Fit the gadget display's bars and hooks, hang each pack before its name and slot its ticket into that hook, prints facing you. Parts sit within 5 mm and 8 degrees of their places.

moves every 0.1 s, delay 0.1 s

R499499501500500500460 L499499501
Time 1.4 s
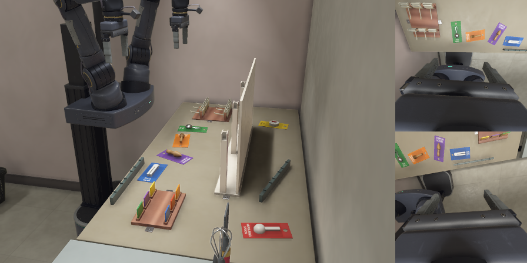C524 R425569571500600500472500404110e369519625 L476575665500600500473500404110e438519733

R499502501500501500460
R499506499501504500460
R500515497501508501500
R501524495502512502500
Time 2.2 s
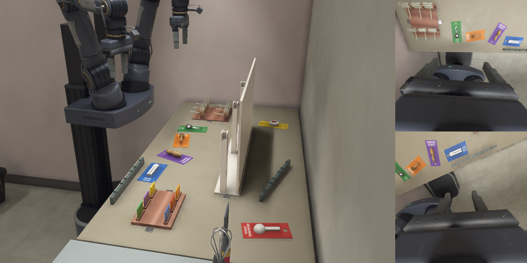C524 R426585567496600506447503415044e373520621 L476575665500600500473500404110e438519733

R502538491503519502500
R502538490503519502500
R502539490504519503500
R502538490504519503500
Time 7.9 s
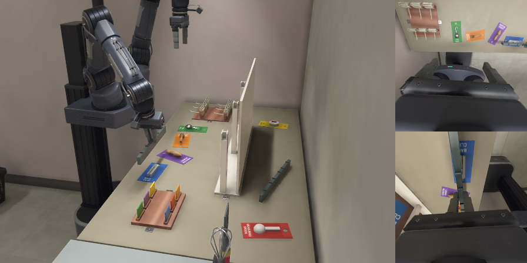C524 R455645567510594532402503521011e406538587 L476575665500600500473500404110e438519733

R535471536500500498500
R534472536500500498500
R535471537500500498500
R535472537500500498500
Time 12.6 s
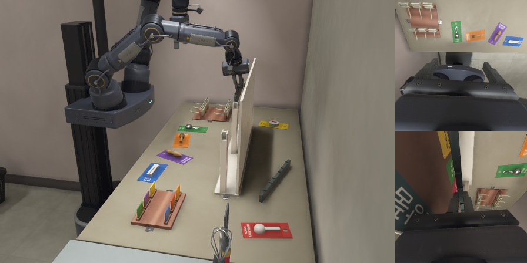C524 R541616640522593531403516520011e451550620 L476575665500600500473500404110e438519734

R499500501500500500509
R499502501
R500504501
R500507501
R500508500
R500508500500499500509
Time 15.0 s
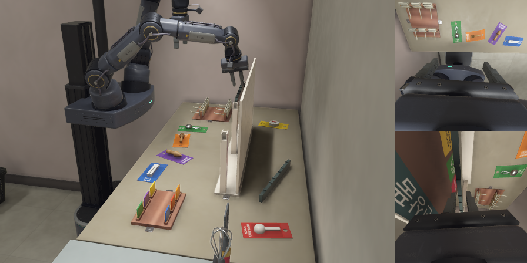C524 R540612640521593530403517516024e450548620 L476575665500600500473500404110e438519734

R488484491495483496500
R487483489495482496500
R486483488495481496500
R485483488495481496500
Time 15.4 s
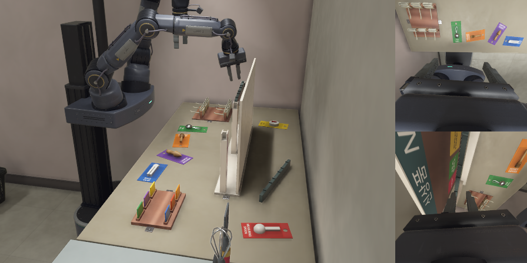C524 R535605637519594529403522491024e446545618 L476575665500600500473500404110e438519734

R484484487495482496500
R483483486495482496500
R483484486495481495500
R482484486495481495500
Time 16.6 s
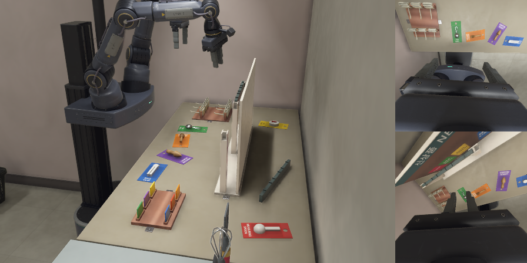C524 R516586619516596523443528423024e428534609 L476575665500600500473500404110e438519734

hold
hold
hold
R499497501 L499497501
R499490501e502492500 L499490501e500491500
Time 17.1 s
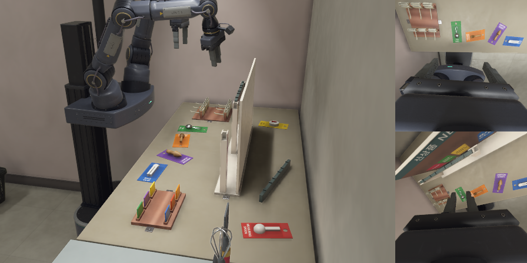C524 R515585618516596523447528420024e427534609 L476575665500600500473500404110e438519733

R499481501e501483500 L499482501e500482500
R499477501e501478500 L499477501e501477500
R499479501e501479500 L499479501e501478500
R499485501e502485500 L499485501e501484499
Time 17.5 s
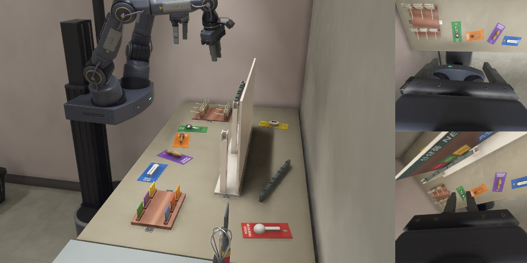C524 R515578618516596523447528420024e427528609 L476569665500600500473500404110e438513734

L499494501
hold
hold
hold
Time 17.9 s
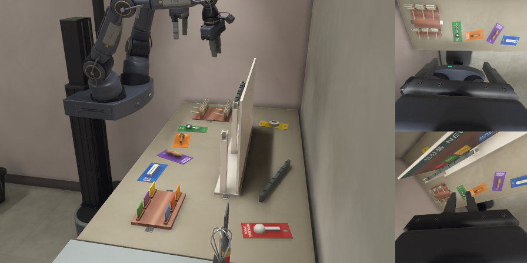C524 R515575618516596523447528420024e427524609 L476565665500600500473500404110e438509734

R499498501
B500499501
B502495503
B506488508
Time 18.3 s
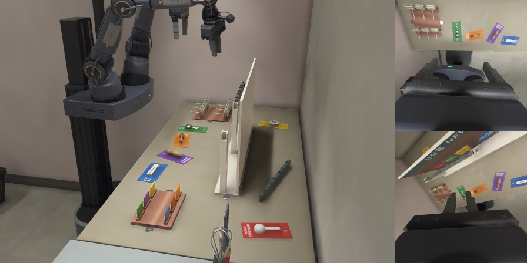C524 R515575618516596522447528420024e427524608 L476565665500600500473500404110e438509734

B510479513
B514470519
B518463524
B521457528
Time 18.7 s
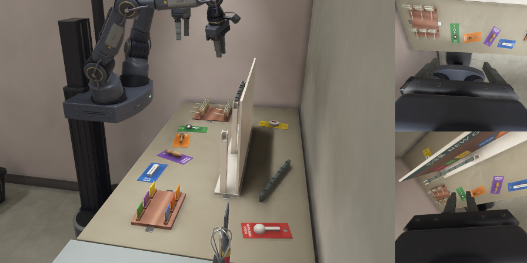C524 R520575614515596523450527418024e432524601 L479565659500600500477500403110e438509727

B523452531
B527446535
B529442538
R500500499 B530439540
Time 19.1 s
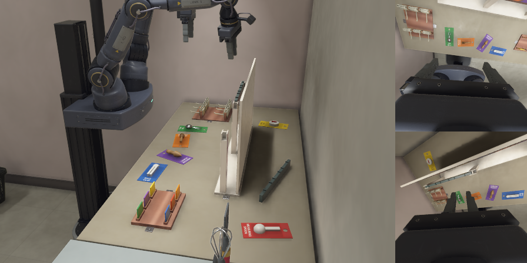C524 R531575604513596524458528413024e444524584 L487565645500600500486500401110e439509709

B532436542
B533435542
B533435542
B533434543
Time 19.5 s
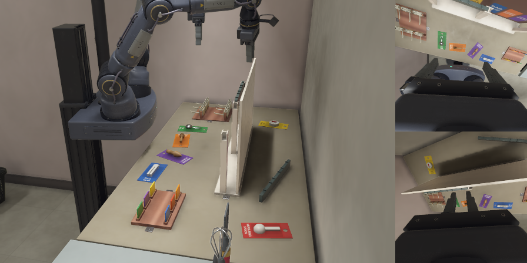C524 R547575592510596526469528409024e463524563 L498565628500600500498500400110e443509687

B532436542
B530439540
B528444537
B526448534
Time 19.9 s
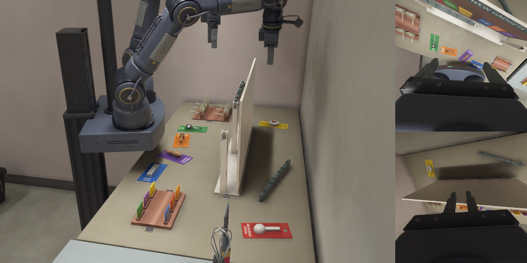C524 R564575583506596527480528406024e484524544 L511565613500600500510500401110e449509665

B522455530
L498499502 B519460526
B516467521
B512475516
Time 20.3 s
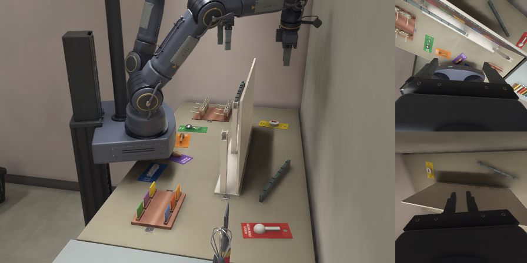C524 R577575579504596527488528405024e501524532 L521565603500600500519500402110e456509649

B508483511
B504491506
hold
hold
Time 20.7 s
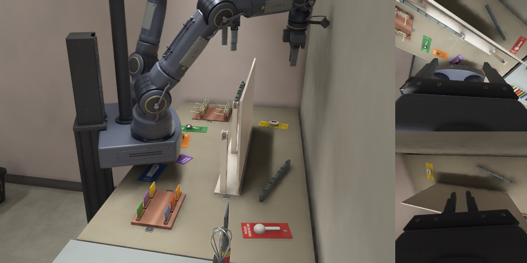C524 R581575577503596527491528404024e508524528 L525565601500600500521500402110e459509643

hold
hold
R499500500500500500512
R498502499500499499500
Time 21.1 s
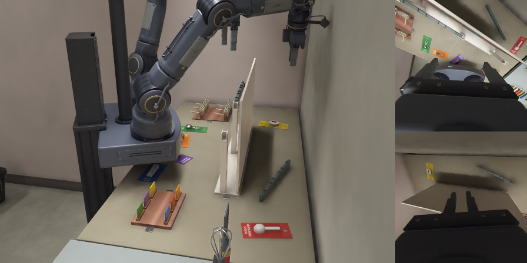C524 R581575578504596527491528404024e509524528 L525565601500600500521500402110e459509643

R496506496500497499500
R494515490499493498500
R491526484499489496500
R489535479499485494500
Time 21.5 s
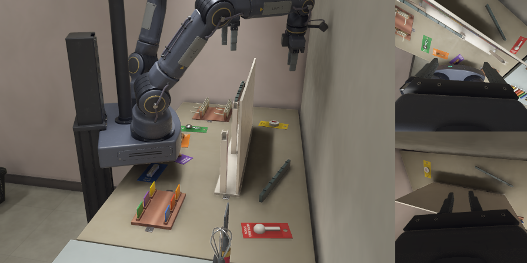C524 R580579575504596527498527404036e507523526 L525565601500600500521500402110e459509643

R488540476499483494500
R489544475499482494500
R490546476499482494500
R490547476499482493500
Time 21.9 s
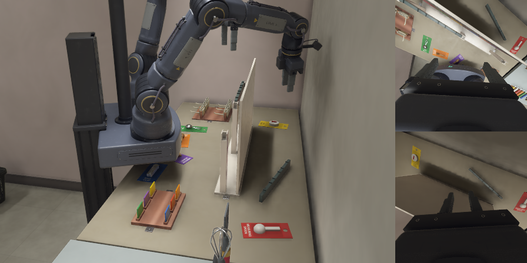C524 R576597565506596527524525406036e503522518 L525565601500600500521500402110e459509643

R491547476498482493500
R492546477498482494500
R492548479498482494500
R493550479498482493500
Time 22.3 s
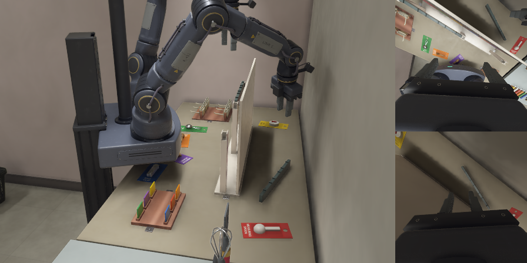C524 R573617555507596527550520415036e504525512 L525565601500600500521500402110e459509643

R493550481498482493500
R494551482497482493500
R494551484496483493500
R495550486496484493500
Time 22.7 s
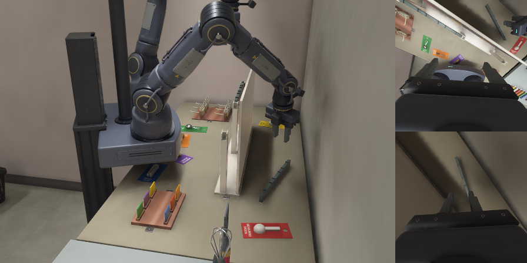C524 R570639547510596526571511431036e509531506 L525565601500600500521500402110e459509643

R495547489496485494500
R495544492496488495500
R497540495497492497500
R498532498499496498500
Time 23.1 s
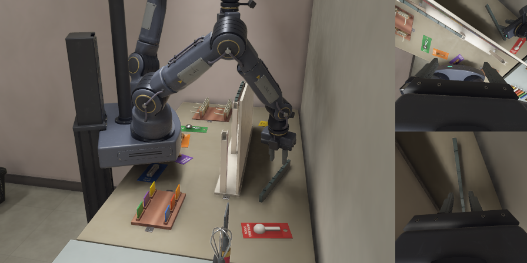C524 R569659543513597523584501446036e517541504 L525565601500600500521500402110e459509643

R499522499
R499511500
hold
R499500501
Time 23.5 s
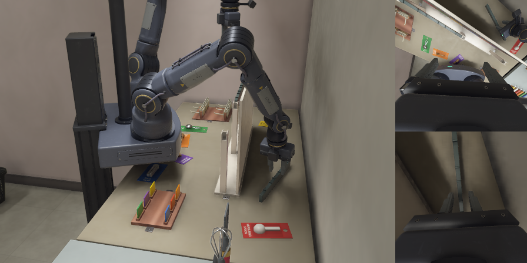C524 R569667542513596523585500448036e522547504 L525565601500600500521500402110e459509643

hold
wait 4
R499501503
R499505504499500500500
R499510506
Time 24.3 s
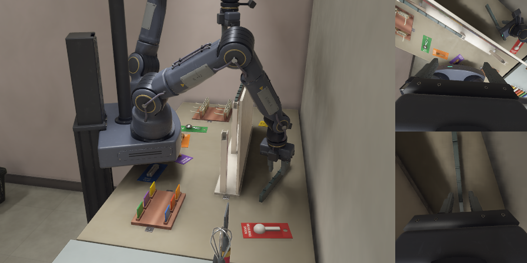C524 R569668543513596523585500448036e522547505 L525565601500600500521500402110e459509643

R500514506
R499513504
R499509501500499500464
R499504500
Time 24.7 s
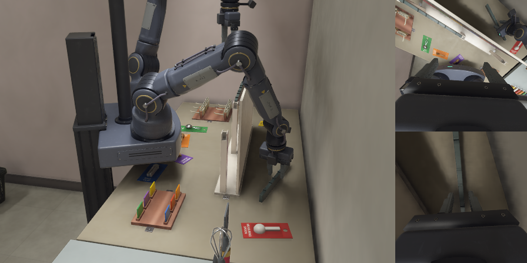C524 R569673545513597522585500448036e526551507 L525565601500600500521500402110e459509643

hold
R500500501
hold
hold
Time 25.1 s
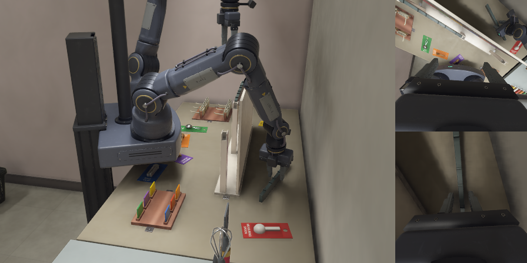C524 R569674544513597522586500448036e526552507 L525565601500600500521500402110e459509643

hold
hold
hold
hold
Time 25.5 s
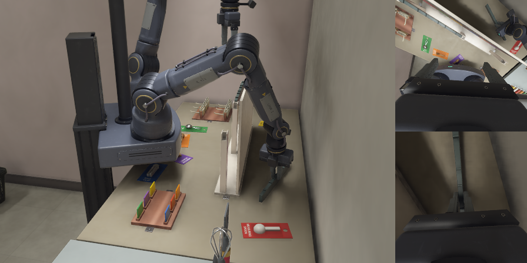C524 R569674545513597522586500448011e526552507 L525565601500600500521500402110e459509643

hold
hold
hold
R498498501
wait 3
R499492501
R499484501
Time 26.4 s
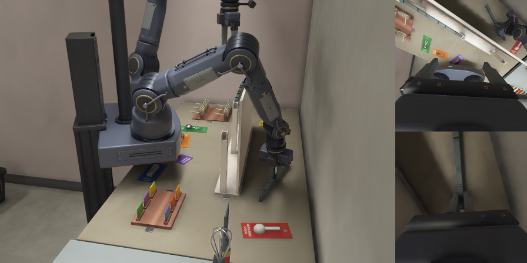C524 R569674545513597522586500448011e526552507 L525565601500600500521500402110e459509643

R499469501499500499500
R498457500498500499500
R498447500497499498500
R498443501496499497500
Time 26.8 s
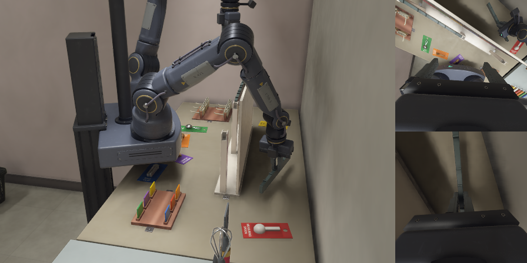C524 R569663545514597521586499448011e521543508 L525565601500600500521500402110e459509643

R497442501496498497500
R495442502496498497500
R494443503497498497500
R493443503497498497500
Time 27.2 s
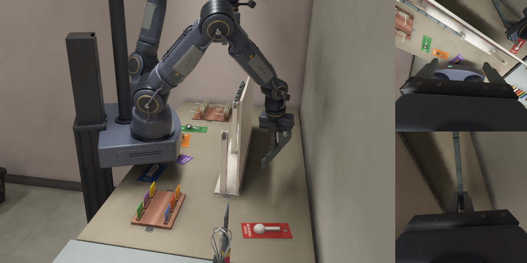C524 R568639545518597516587492451011e507528509 L525565601500600500521500402110e459509643

R491442504497497497500
R489442505497497498500
R486443506497496498500
R484445507498496497500
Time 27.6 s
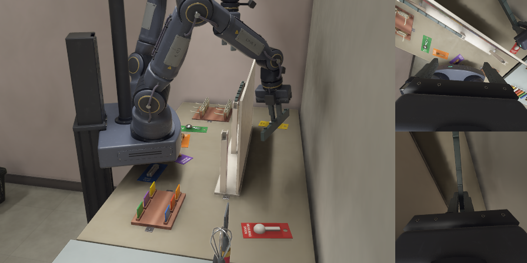C524 R564616546521597512588487454011e491518510 L525565601500600500521500402110e459509643

R480448509499496497500
R476449511499495498500
R471452513500494498500
R466455515501494498500
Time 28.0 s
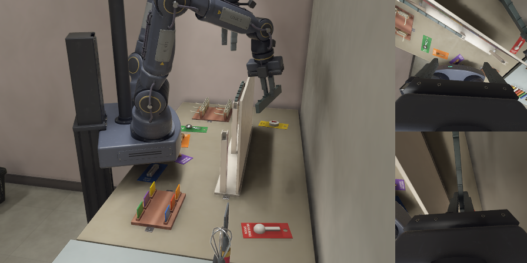C524 R556594550524597511590482460011e476513510 L525565601500600500521500402110e459509643

R459465518502493498500
R453476521503492499500
R450495523504491500500
R453513522504492501500
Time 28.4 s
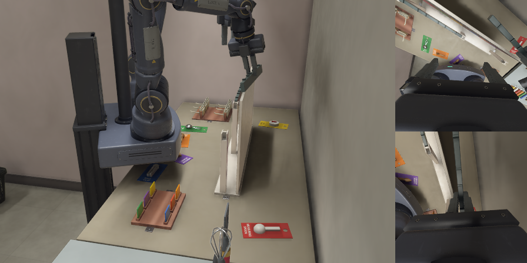C524 R543580556525596515593480468011e458511509 L525565601500600500521500402110e459509643

R459531519503493501500
R468542515502495501500
R479550509501497502500
R490549505499498502500
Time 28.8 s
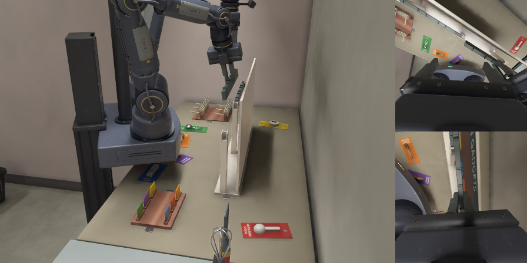C524 R523590565523595522596482478011e450512508 L525565601500600500521500402110e459509643

R501541501
R507530499
R508519498
R507513498
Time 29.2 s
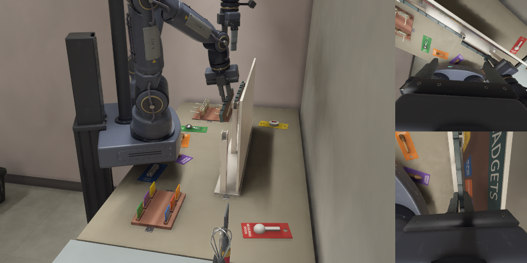C524 R523608566520595522597484480011e461511509 L525565601500600500521500402110e459509643

R504506499500500500500
hold
R499499500
hold
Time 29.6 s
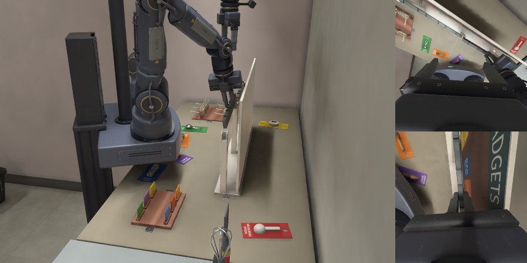C524 R525612565520596522597484480011e465511509 L525565601500600500521500402110e459509643

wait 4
R499500501
R499502501499500500500
R500504500
R500505500499500499500
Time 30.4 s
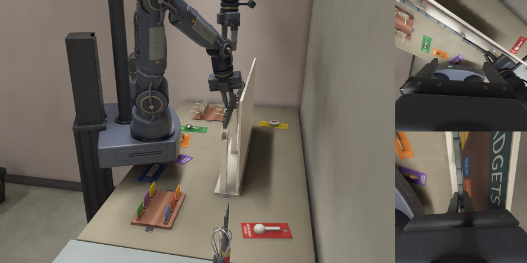C524 R525612565520596521597484480011e466511509 L525565601500600500521500402110e459509643

R499505500
R498505500
R499505500
R499503500
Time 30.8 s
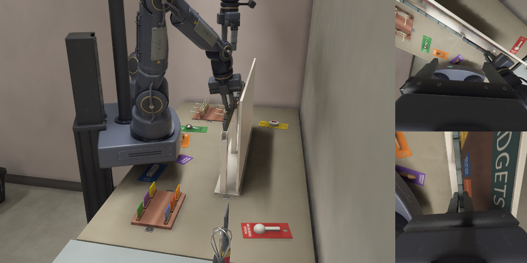C524 R525615565521596521596483479011e468511510 L525565601500600500521500402110e459509643

hold
hold
R499501500500500500509
R500502500
R500504500
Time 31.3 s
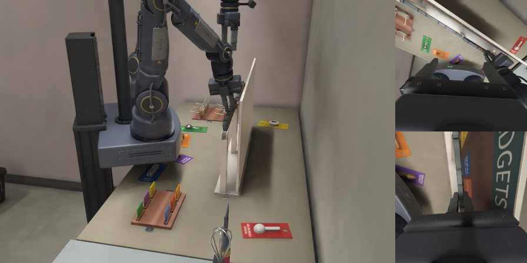C524 R526616565521596521596483479011e469511510 L525565601500600500521500402110e459509643

R500505500
R500506500
R500507500500500500509
R500506500
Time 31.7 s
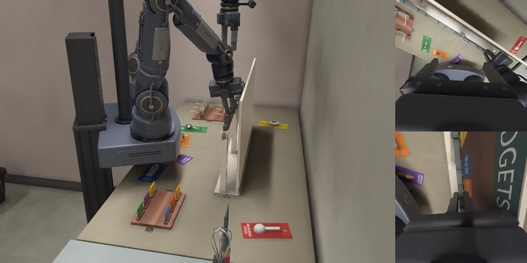C524 R526618565521596521596484479013e471512510 L525565601500600500521500402110e459509643

R500504500
hold
hold
R499499500
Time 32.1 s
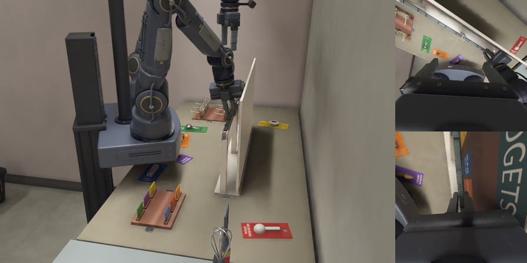C524 R526620565520596521597484479013e474512510 L525565601500600500521500402110e459509643

hold
R499500500500500500511
hold
hold
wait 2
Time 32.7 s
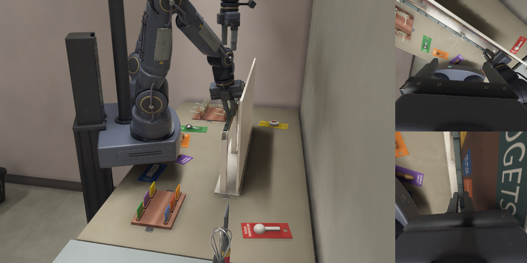C524 R526620565520596521597484479014e474512510 L525565601500600500521500402110e459509643

hold
hold
hold
R498495501 L499502503500501499460
R497489501 L499505507499502499460
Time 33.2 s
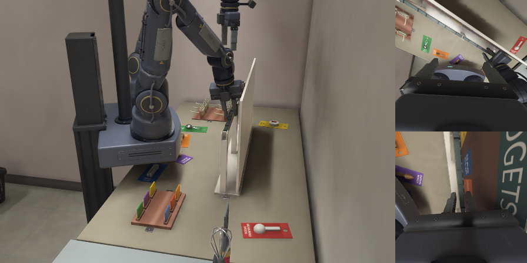C524 R526620565520596521597484479024e474512510 L525565601500600500521500402110e459509643

R494481499499501500500 L499513516499503498460
R492474495500502500500 L500522525498506496460
R488469485500507501500 L501529533497508495473
R485469471500513502500 L501532538497509494500
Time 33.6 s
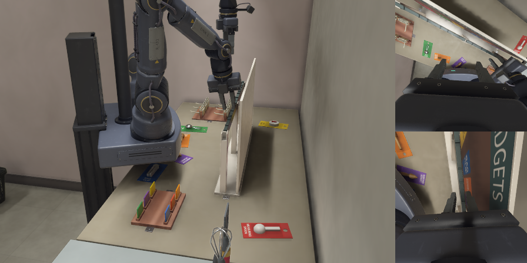C524 R524611563521596520596484477024e465511509 L525572608504600498515497401070e456509647

R481471460500517503500 L501535542498509494500
R478474455501518503500 L500534542498508494500
R476479452501519503500 L500534542498507495500
R474484450501520503500 L499534543499507495500
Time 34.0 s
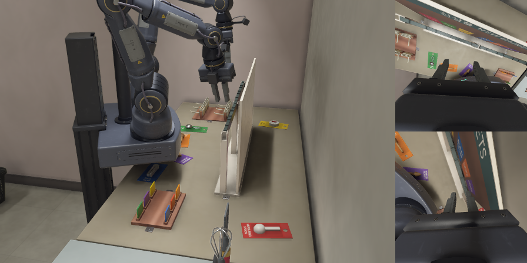C524 R516600547522596516588488454024e440513509 L526587626511599493502493400059e449509656

R472490448502520502500 L498534543499507495500
R471495449502520502500 L496533543499506496500
R469500449502520502500 L495533543500505496500
R468505449501520501500 L495533544501505496500
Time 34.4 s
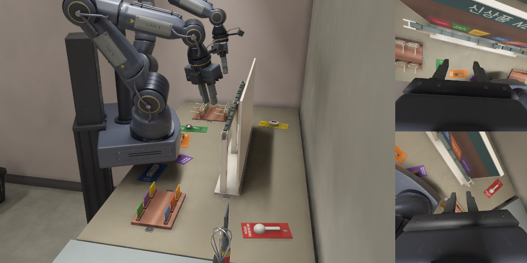C524 R505596526523596514572492431024e417520514 L525601643516598490492491401059e446510661

R467509449501520501500 L493533544501504496500
R468511451501519501500 L492532543500504496500
R467514451502519501500 L490533545501503497500
R467517452501519501500 L489532544501503497500
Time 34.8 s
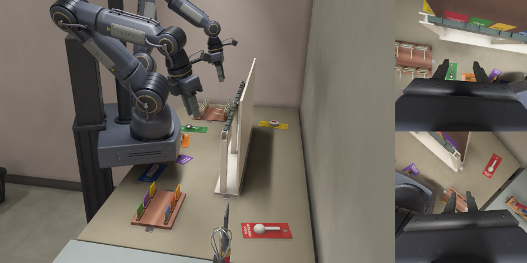C524 R492599506526596510551495414024e405525524 L523615662522597489486492401059e447511664

R466520453501519501500 L487532543501503497500
R465522454501519502500 L486531543501503496500
R466523456501519502500 L484531542502502497500
R466525457500519502500 L482530542502501497500
